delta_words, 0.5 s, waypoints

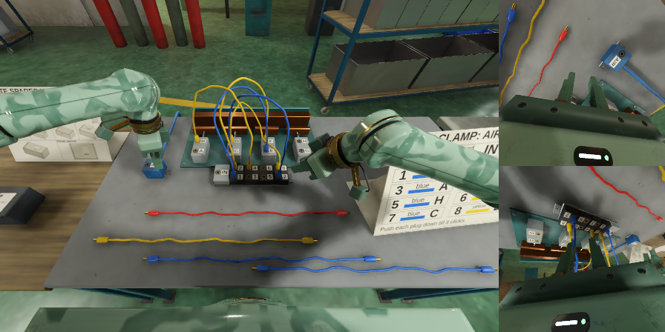R 131 383 307, -37 83 42, -76 -1 -65, 27. L -261 416 349, -14 99 -5, -39 -1 92, 27. Base. Head 0 52. Camera 574, 0 78 62, 100 0 0

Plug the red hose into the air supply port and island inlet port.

R right 58 down 18 near 11 tipnear 14 ccw 22 tipright 18 L right 4 down 37 near 66 tipnear 8 cw 14 tipleft 27 open 29 B500500500 E500500
